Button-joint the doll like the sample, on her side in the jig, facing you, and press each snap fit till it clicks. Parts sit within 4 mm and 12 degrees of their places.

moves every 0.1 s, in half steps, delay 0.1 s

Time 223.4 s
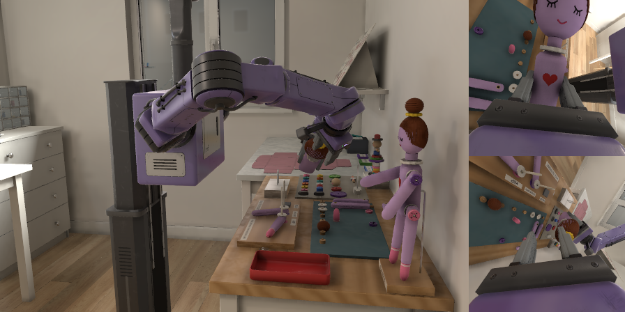C510 R557556534494569572450435557044e491501450 L556570581463564433408464516051e525498674

R495602463436456467500e530474535
R499604487434454471500
R506602507433450474500
R507598523436452480500
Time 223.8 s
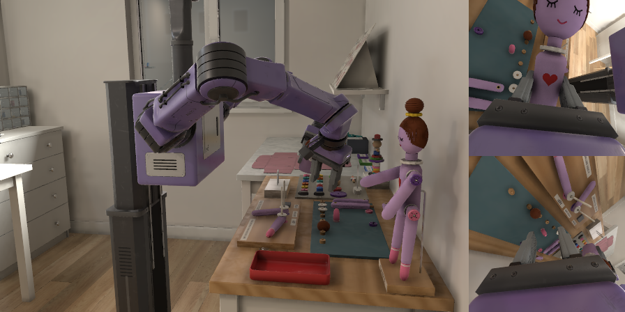C510 R556574526496591541424471558044e495497455 L556570581463565433408464516051e525498674

R509590533445456486500
R508574532458466490500
R505554522472478494500e544506568
R501532512e524508535
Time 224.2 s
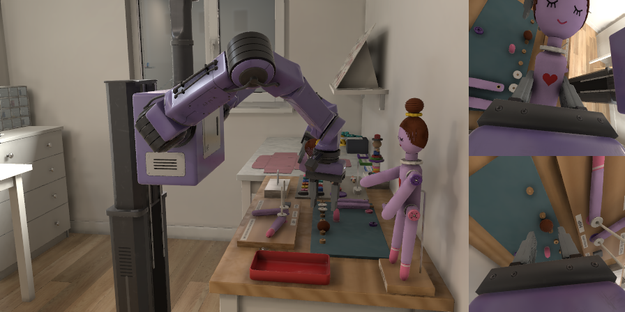C510 R557591530499600506409496540044e508493474 L556570581463564433408464516051e525498674

hold
R500504500
R500500500500500500500
hold
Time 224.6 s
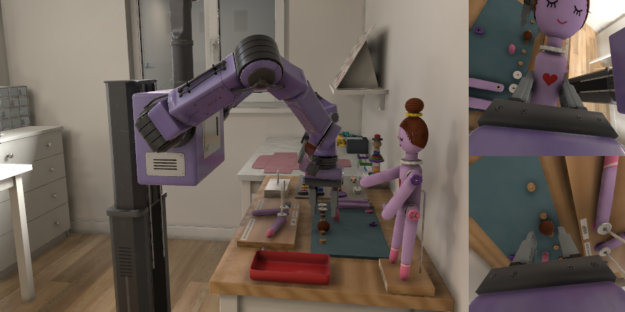C510 R558595532500600500407500536044e511494479 L556570581463564433408464516051e525498674

hold
R500510500
R500524500
R500542500
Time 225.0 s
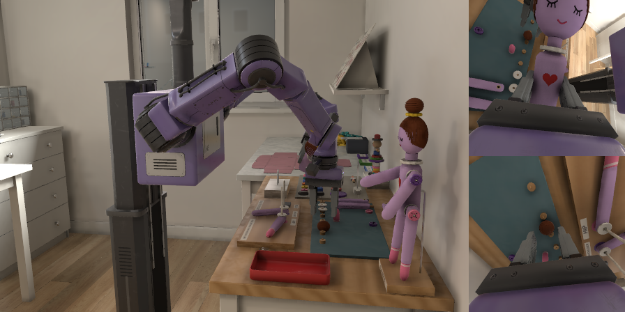C510 R558595532500600500407500536044e512494479 L556570581463564433408464516051e525498674

R501550498
R501544498
R499530497
R500514500
